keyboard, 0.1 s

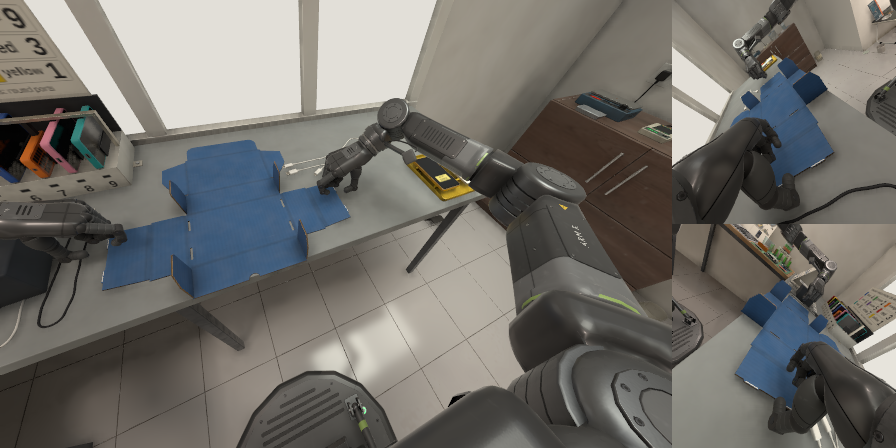R 39 418 422, -16 98 -7, -90 -18 -41, 26, tips 17 19 106, 16 75 108, 6 44 75, -10 40 66, -22 39 60. L -405 412 221, 16 98 7, -90 18 -41, 26, tips 16 -18 106, 16 -75 107, 6 -44 74, -10 -40 66, -21 -39 60. Base. Head -24 40. Camera 446, 8 79 61, 100 -10 0

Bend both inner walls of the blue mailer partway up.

R> x1 L> x1
